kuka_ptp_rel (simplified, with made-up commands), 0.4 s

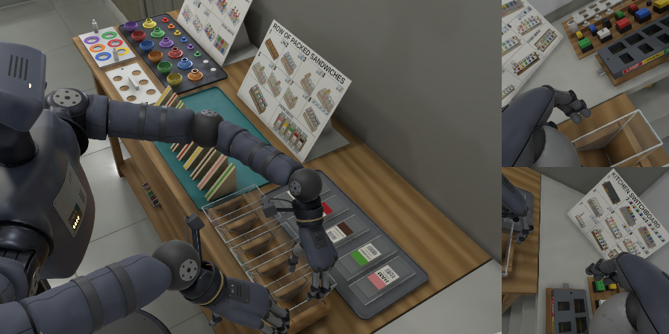R joints -15 131 24 121 96 -48 55, 492 -275 303, 0 0 -100, 100 0 0, 96, tips 15 -12 123, 21 106 124, 4 106 125, -13 107 122, -28 104 102. L joints 78 7 -74 56 94 -62 -11, 616 -92 140, -22 -12 -97, -51 86 0, 64, tips 15 -7 124, 24 -86 125, 6 -86 125, -10 -40 64, -22 -40 56. Torso joints 700. Base. Camera 492 -704 1111, 1 71 -71, 100 -1 0

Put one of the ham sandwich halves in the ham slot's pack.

R: PTP_REL {A1 0.06, A2 -0.03, A3 -0.02, A4 0.05, A5 -0.02, A6 -0.02, A7 0.02}
L: PTP_REL {A1 0.09, A2 0.13, A3 0.03, A4 0.41, A5 -0.09, A6 -0.07, A7 0.35}
L: GRIP(64.6)
L: SET_thumb({thumb_x 0.5, thumb_y 1.9, thumb_z 0.5})
L: SET_index({index_x -1.5, index_y -3.3, index_z 0.5})
L: SET_middle({middle_x -0.4, middle_y 6.9, middle_z -2.0})
L: SET_ring({ring_x 0.0, ring_y -0.2, ring_z 1.6})
